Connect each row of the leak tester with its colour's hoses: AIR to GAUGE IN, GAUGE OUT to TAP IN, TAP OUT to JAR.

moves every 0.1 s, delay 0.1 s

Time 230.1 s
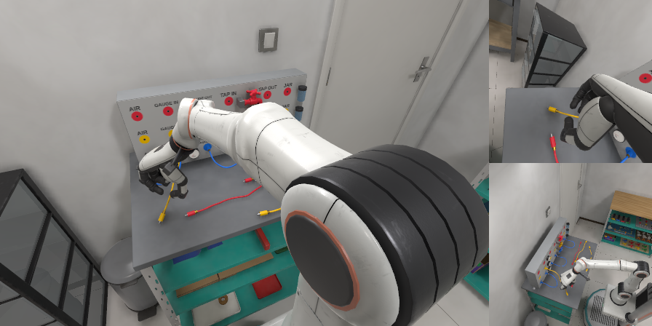C539 R442629367502600499403503525011t524543655i525590657m509562605r486557594l470555585e520535276 E477538

R505517495497491503500
R504514499497495501500
R502508500
R501503500499499500500
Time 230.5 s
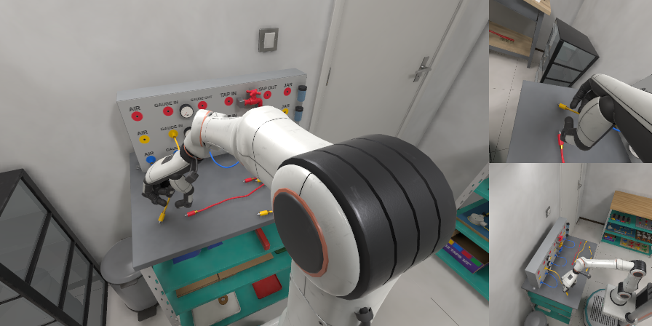C539 R444636365499600495401500512011t524543655i525590657m509562605r486557594l470555585e518536281 E477538

hold
hold
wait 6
R500500500
hold
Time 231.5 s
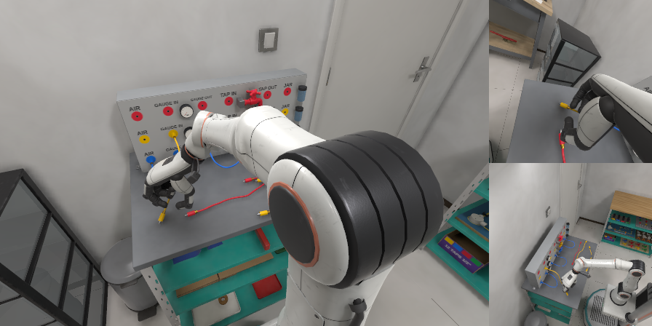C539 R444636365499600495401500512011t524543655i525590657m509562605r486557594l470555585e518536281 E477538

hold
R501499500
R499500499500501500500
R492505497501505500500
R483511495503509500500
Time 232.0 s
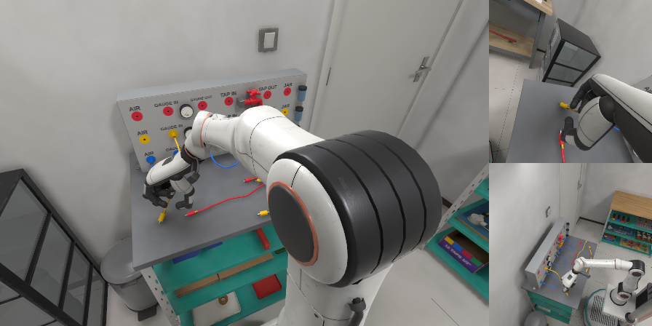C539 R443637365499600495401500513011t524543655i525590657m509562605r486557594l470555585e518536281 E477538

R478515494503511501500
R479514495503511501500
R487513499502507501500
R495511502
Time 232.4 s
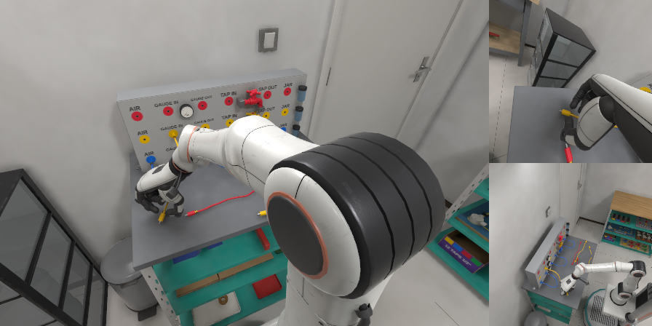C539 R434643363499600498404500528011t524543655i525590657m509562605r486557594l470555585e518535280 E477538

R500509504
R501506503501500500500
R501504502
R501502501
